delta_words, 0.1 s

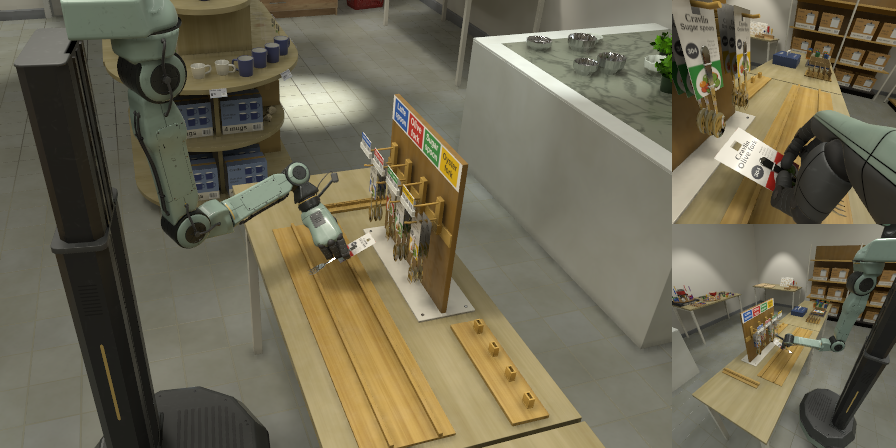R 48 1100 1500, 42 90 10, 24 0 -97, 0, tips 22 44 129, 25 67 130, 8 54 76, -14 52 68. Base. Camera 1201, 1 55 83, 100 -2 0

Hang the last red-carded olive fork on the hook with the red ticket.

R right 7 up 16 away 11 tipaway 3 cw 1 tipright 9t501505498i500496498m500500500r500500500 B500500500
